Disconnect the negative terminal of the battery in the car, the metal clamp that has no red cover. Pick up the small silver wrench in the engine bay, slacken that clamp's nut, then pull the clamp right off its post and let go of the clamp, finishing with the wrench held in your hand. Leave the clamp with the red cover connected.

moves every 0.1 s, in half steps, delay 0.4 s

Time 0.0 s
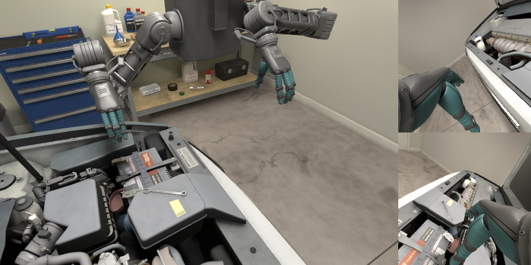C536 R436599393500600499545499411096t515488623i521606624m504606625r487607622e405610479 L555583413500600500454500589096t515512623i521394624m504394625r487393622e617552488

hold
Lm500502500
Li498500500m500519499r500511501
Li496500500m500544485r500542494
Li495500500m502555462r502563467
Lm502541456r503551448
Li498500500m502518469r503524456
Lr501504478
Lm500501494r500501493
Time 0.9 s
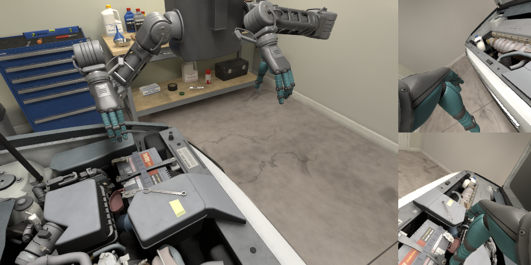C536 R436599393500600499545499411096t515488623i521606624m504606625r487607622e405610479 L555584413500600500454500589081t515512623i517394624m504439609r488437614e617552488

Lt500499500i500501500m500500495r500499495
R508500501 L505502504t500488501i500511501r500499497
R521502502 L514506508500498500500t500486501i500512501
R546506503 L531512519500496500500t500487499i500515495
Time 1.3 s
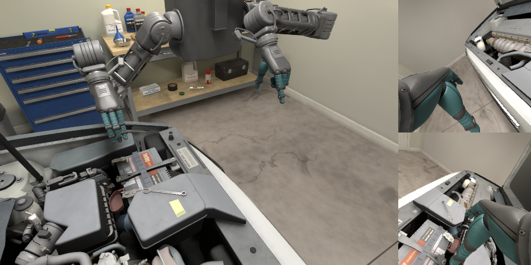C536 R436599393500600499545499411096t515488623i521606624m504606625r487607622e405610479 L555583413500600500454500589072t515512623i516395624m506456579r490461570e617552488

R571510505 L550518531500496500500t500489493i500514488
R592512507 L566524539500494500500t500487485i500514483
R602512509 L575528545500492500500t501489485i501510488
R607512508 L578530548500492500500t501489489i501510494e561516563
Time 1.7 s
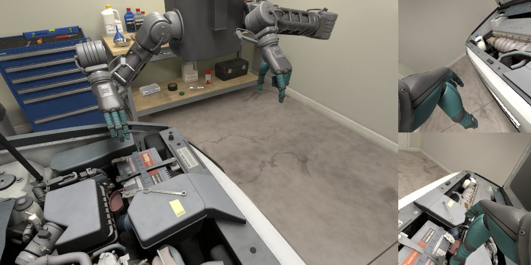C536 R439600393500600499545499411096t515488623i521606624m504606625r487607622e405610479 L557584414500600500453500588054t515500624i516406625m506456574r490460566e618552489

R607512508 L579530549500492500500t501487495i501510499e559512569
R607512508501500498500 L580530547500492500500t500492498i500501499e553512571
R606512510 L580530547501492498500t501493498i501504498m500500498r500500498e550512574
R604514516 L579532549501492498500t500500499i500505500m501500500r500500499e545512576
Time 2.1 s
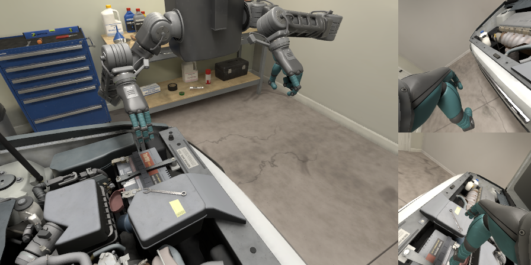C536 R460602395499600499545500411096t515488623i521606624m504606625r487607622e406610473 L572590423500600499449501586028t516484608i516425608m506456574r490460566e631557501

R600512525 L579528549500492500500t501496500i501504501m500500501r500500501e543508582
R594512540 L579530549500492500500t500500501i500504501m500500501r500500501
R589514553 L579530549500492500500t500498500i500502500
R585512562 L578530548500492500500t500499500i500501500
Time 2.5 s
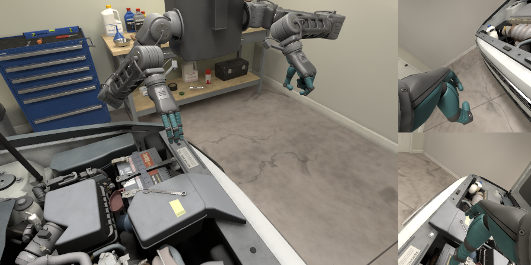C536 R479605397499600500545500411096t515488623i521606624m504606625r487607622e409608466 L587595432501600499445501583016t517474606i517430607m506456573r490460565e639559513

R584512564 L579530549500492500500t500493498i501508497m500500498r500500498
R583512566 L580530547500492500500t500499500i500501500m500500501r499500500
R583514566 L580530547500492500500t501496498i501505498m500500499r500500499e512496589
R582512565 L575528545500492500500t500502501i499496501m500500501r500500501e508490583
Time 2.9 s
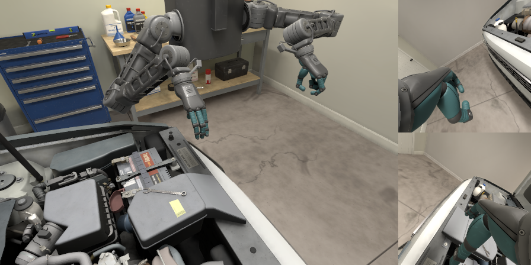C536 R500608407499600499545500411096t515488623i521606624m504606625r487607622e419611457 L605602444501600499440501580012t517472606i517435608m506456574r490460566e648561534

R577512561 L569526543500492500500
R562510549 L556520533
R542506534 L538514524500498500500
R521504517 L519508512500498500500
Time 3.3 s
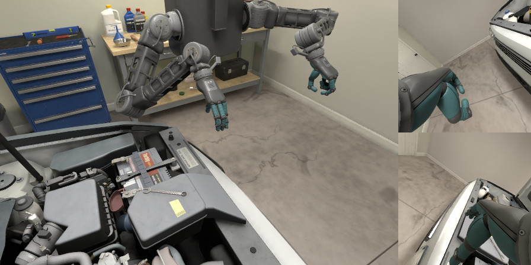C536 R517610421500600499545499411096t515488623i521606624m504606625r487607622e433615453 L621608454501600499435502576006t518468605i518439606m506457573r490460565e651561553

hold
R500500500
hold
hold
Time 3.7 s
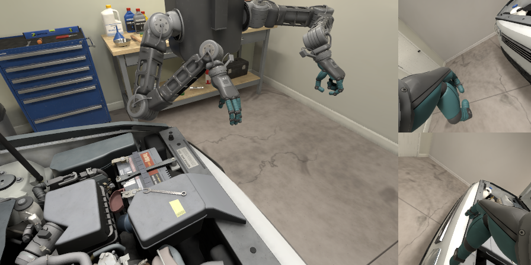C536 R527612429500600499545499411096t515488623i521606624m504606625r487607622e442618452 L629611459501600499433501575010t517471606i518435607m506457574r490460566e651560561

B500498497
R500500500 B500494489
B500489478
B500482467
B501476456
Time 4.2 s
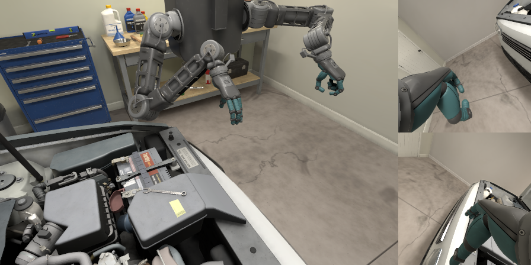C536 R527612429500600499545500411096t515488623i521606624m504606625r487607622e443618452 L629612459501600499433501574010t517471606i518435607m506457574r490460566e651560562

B502470446
B503465437
B505460430
B507457424
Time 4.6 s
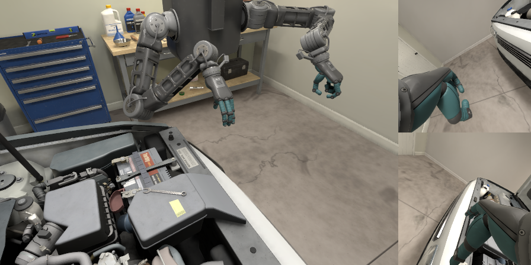C536 R515612426500600499539500408096t515488623i521606624m504606625r487607622e430618455 L619611449501600499438501579010t517471606i518435607m506457574r490460566e646560546

B510455419
B513453416
B517453415
B519455416
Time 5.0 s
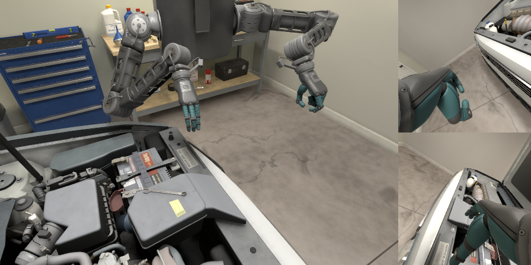C536 R482612419500600500522500402096t515488623i521606624m504606625r487607622e402618464 L589612423501600499454501589010t517471606i518435607m506457574r490460566e633560512

B521457417
B522460421
B523465426
B523470433
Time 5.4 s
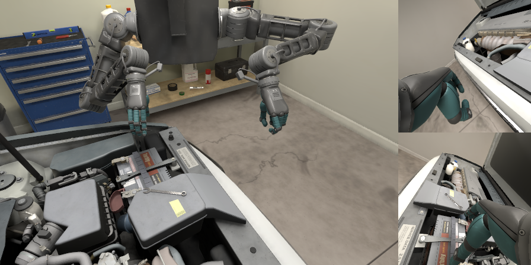C536 R439612415499600500498500400096t515488623i521606624m504606625r487607622e372618477 L543612394500600499476501597010t517471606i518435607m506457574r490460566e607560469

R504500500501500498500 B521474440
B519479449
B516484459
B511489470
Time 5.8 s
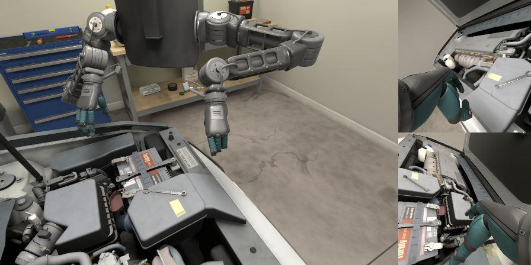C536 R405612417499600500478500402096t515488623i521606624m504606625r487607622e355618488 L503612375500600499495501600010t517471606i518435607m506457574r490460566e585560441

R504502501 B507493482
hold
hold
hold
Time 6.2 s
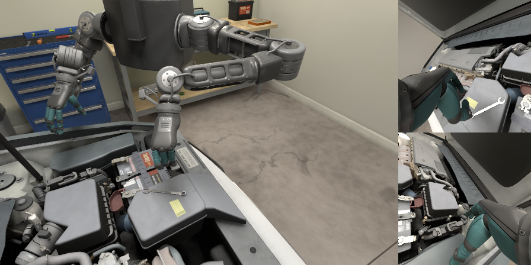C536 R381612420500600500464500407096t515488623i521606624m504606625r487607622e342618499 L472612365500600499510501599010t517471606i518435607m506457574r490460566e563560417

hold
hold
hold
hold
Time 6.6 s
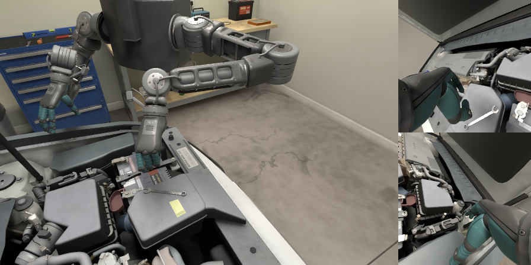C536 R377612421500600500461500408096t515488623i521606624m504606625r487607622e340618501 L466611363500600499514501599010t517471606i518435607m506457574r490460566e558560413

R500500500
hold
hold
L500502500
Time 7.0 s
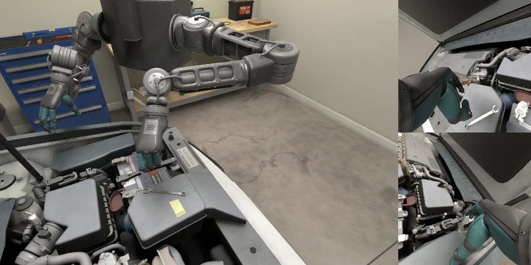C536 R377612422500600500461500408096t515488623i521606624m504606625r487607622e340618501 L466612363500600499514501599010t517471606i518435607m506457574r490460566e558560413

L502512501
L504528501
L507554503
L510576506
L510584506
L509580506
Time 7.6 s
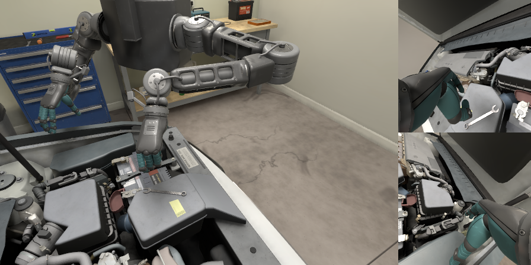C536 R377612422500600500461500408096t515488623i521606624m504606625r487607622e340618501 L465612363500600499514501599010t517471606i518435607m506457574r490460566e558560413

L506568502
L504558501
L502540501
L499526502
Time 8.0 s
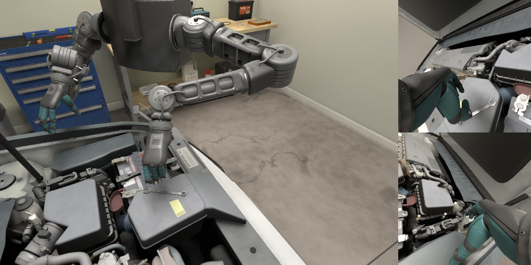C536 R377612422500600500461500408096t515488623i521606624m504606625r487607622e340618501 L468628364500600499514501599010t517471606i518435607m506457574r490460566e558565414

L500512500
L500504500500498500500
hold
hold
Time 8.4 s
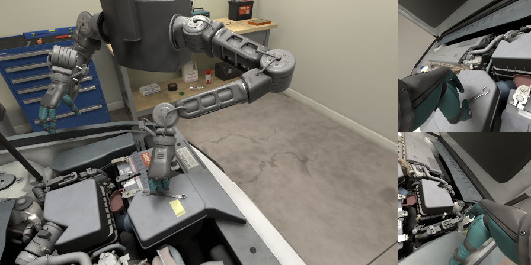C536 R377612422500600500461500408096t515488623i521606624m504606625r487607622e340618501 L468638364500600499514501599010t517471606i518435607m506457574r490460566e557568414

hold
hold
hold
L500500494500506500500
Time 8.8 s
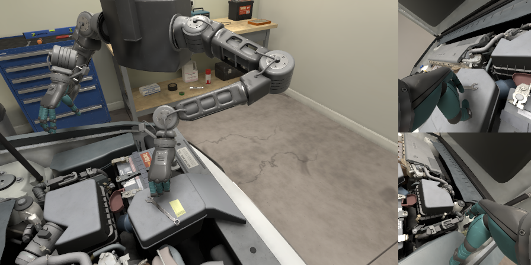C536 R377612422500600500461500408096t515488623i521606624m504606625r487607622e340618501 L468639364500600499513501599010t517471606i518435607m506457574r490460566e557568414

L500500489498512499500
L501500481498520499500
L502500475500528500500
L502500468500534500500
L501500466499538502500
L501502466499538502500e506486502
L501502466500538500500e501488498
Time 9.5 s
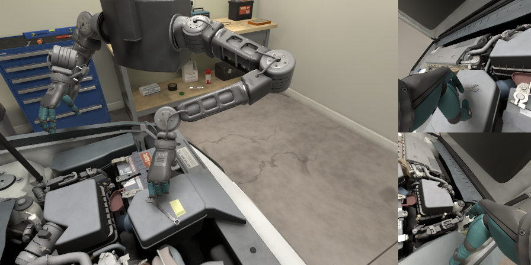C536 R377612422500600500461500408096t515488623i521606624m504606625r487607622e340618501 L468640362500600498523502597010t517471606i518435607m506457574r490460566e558567415

L501500466500536500500e496490494
L499500470500532500500
L501500477499524502500
L500498485499516502500
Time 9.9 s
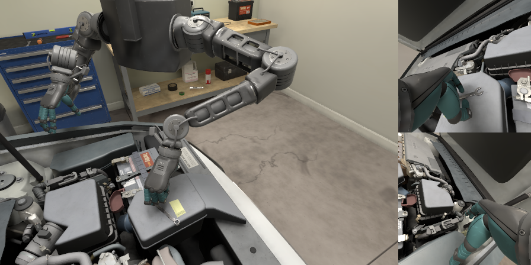C536 R377612422500600500461500408096t515488623i521606624m504606625r487607622e340618501 L468640355499600498547502588010t517471606i518435607m506457574r490460566e559565415

L501500492500508500500
hold
L500500500
hold
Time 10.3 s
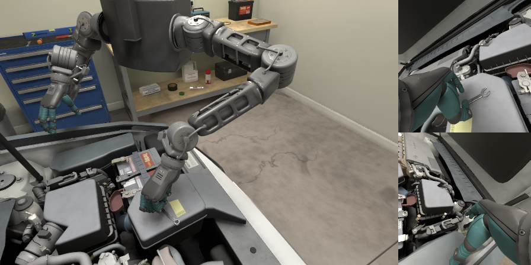C536 R377612422500600500461500408096t515488623i521606624m504606625r487607622e340618501 L468640350499600498563502577010t517471606i518435607m506457574r490460566e559564414

hold
L499504502
L500508504
L500512506
L500512506
L499512504
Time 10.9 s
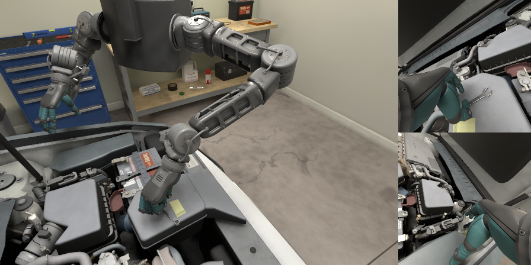C536 R377612422500600500461500408096t515488623i521606624m504606625r487607622e340618501 L469640349499600498566502575010t517471606i518435607m506457574r490460566e558564414

L499512504
L499512502
L502512501
L500512500
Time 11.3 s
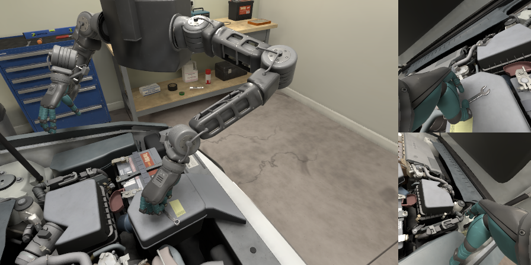C536 R377612422500600500461500408096t515488623i521606624m504606625r487607622e340618501 L468642350499600498566502575010t517471606i518435607m506457574r490460566e558565414

L500512500
L498512499
L500512500
L500512500
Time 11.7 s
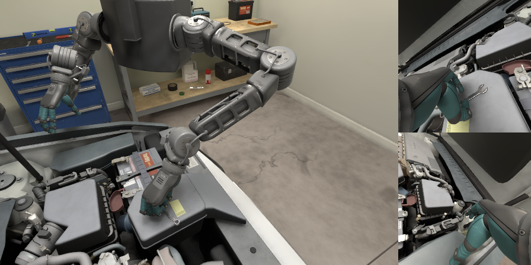C536 R377612422500600500461500408096t515488623i521606624m504606625r487607622e340618501 L469644350499600498566502575010t517471606i518435607m506457574r490460566e558565414

L500500500
Li500500501
hold
L502500501
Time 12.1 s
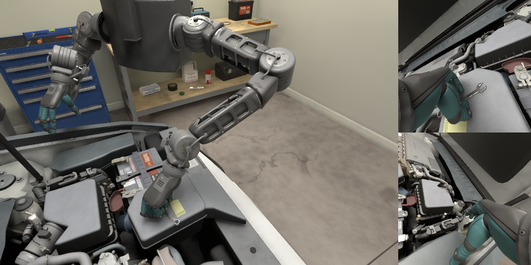C536 R377612421500600500461500408096t515488623i521606624m504606625r487607622e340618501 L468646350499600498566502575010t517471606i518435607m506457574r490460566e557566413

hold
hold
Lt500495500i500505500
hold
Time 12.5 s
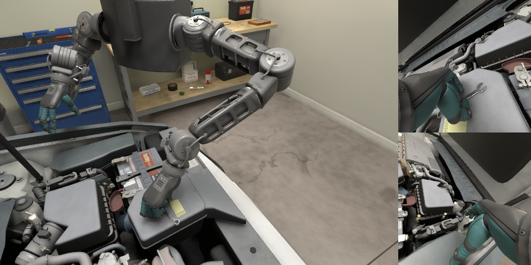C536 R377612422500600500461500408096t515488623i521606624m504606625r487607622e340618501 L468646350499600498566502575010t517471606i518435608m506457574r490460566e557566413

Li500505500
Li500505500
Li500505500
Lt500498500i500505500
Lt500497500i500505500
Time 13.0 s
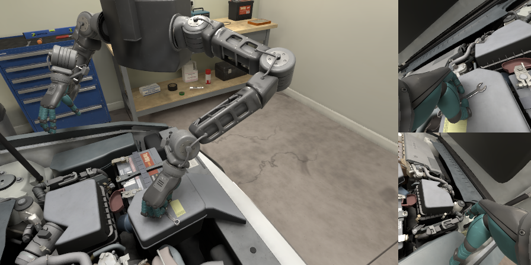C536 R377612422500600500461500408096t515488623i521606624m504606625r487607622e340618501 L468646350499600498566502575004t517467606i518439608m506457574r490460566e557566413

Li500505500
Lt500500499i500501499
Lt501499498i501502498m500500498r500500498
Lm500500497r500500497
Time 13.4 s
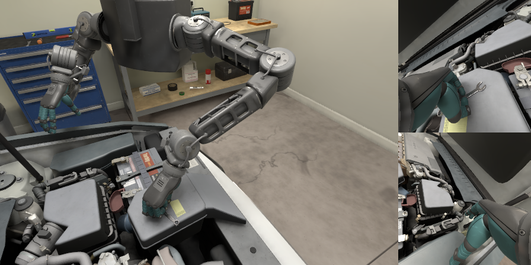C536 R377612421500600500461500408096t515488623i521606624m504606625r487607622e340618501 L468646350499600498566502575000t517465606i519445608m506457574r490460566e557566413

Lt500497499i500503499m500500497
Lt500497499m500500497r500499498
hold
hold
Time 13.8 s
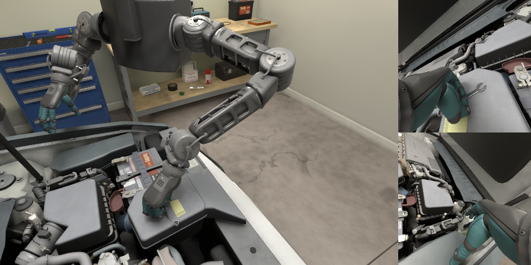C536 R377612422500600500461500408096t515488623i521606624m504606625r487607622e340618501 L468646350499600498566502575000t517465606i519445608m506456573r490460565e557566414

L519500497
L536498495
L545498495
L536500495
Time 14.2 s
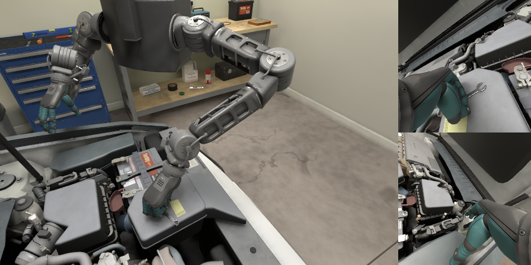C536 R377612422500600500461500408096t515488623i521606624m504606625r487607622e340618501 L468646350499600498566502575000t517465606i519446608m506456570r490459562e557566414

L520500497
hold
hold
hold
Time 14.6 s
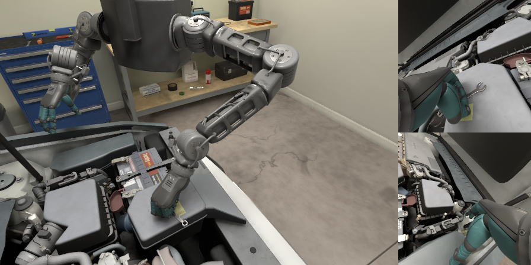C536 R377612422500600500461500408096t515488623i521606624m504606625r487607622e340618501 L476646349499600498566502575000t517465606i519446608m506456569r490459562e561564417

Lt500499499i500501499
Lt499500500i500501500
Lt500502500i500498500
Lt500505501i499495500
Lt501506501i499490500m500500501r500500501
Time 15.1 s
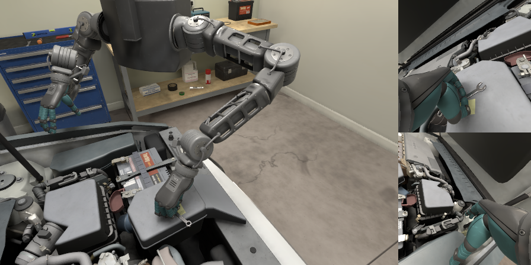C536 R377612422500600500461500408096t515488623i521606624m504606625r487607622e340618501 L477646349499600498566502575000t517465606i519446608m506456569r490459562e561564417

Lt500502500i499492500m500500502r500501502
Lt500500499m500501503r500501503
Lm500500503
L500496500m500500503
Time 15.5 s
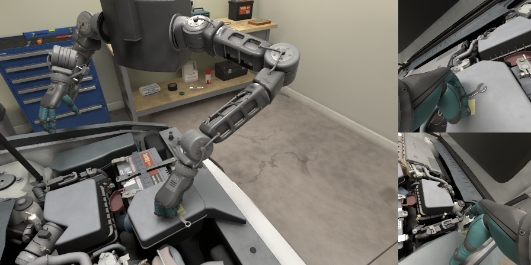C536 R377612422500600500461500408096t515488623i521606624m504606625r487607622e340618501 L477646349499600498566502575004t517469607i518443608m506456569r490459562e561564417

L500488500r500500501
L497474497
L494456493
L491450490
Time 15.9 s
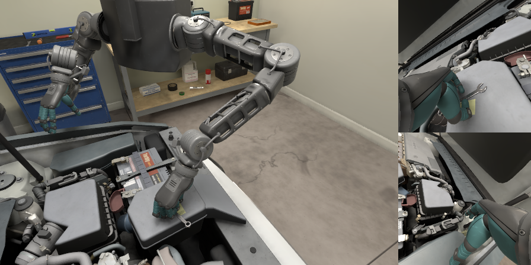C536 R377612422500600500461500408096t515488623i521606624m504606625r487607622e340618501 L477646349499600498566502575009t517470606i518436608m506457573r490460565e561564417

L493456491
L496474494
hold
L498496499
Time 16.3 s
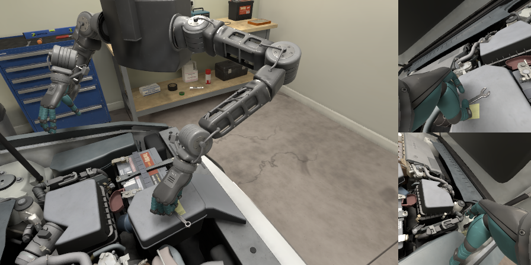C536 R377612422500600500461500408096t515488623i521606624m504606625r487607622e340618501 L475638348499600498566502575009t517470606i518436608m506457574r490460566e562562418

hold
hold
Lt501501502i500499502
Lt501507509i498491510
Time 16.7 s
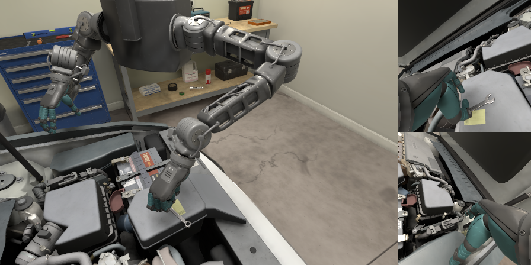C536 R377612422500600500461500408096t515488623i521606624m504606625r487607622e340618501 L475635347499600498566502575009t517470606i518436608m506457574r490460566e562562418

Lt501520517i497476517
Lt501533515i498467513
Lt500532508i500473505
Lt498522501
Lt497510498i501493498
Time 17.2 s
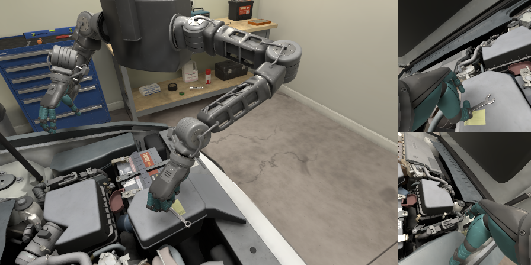C536 R377612422500600500461500408096t515488623i521606624m504606625r487607622e340618501 L475634347499600498566502575022t518478616i515425620m506457574r490460566e562562418

Lt497504499i500496499
hold
hold
Ri498500500m500487500r500495501
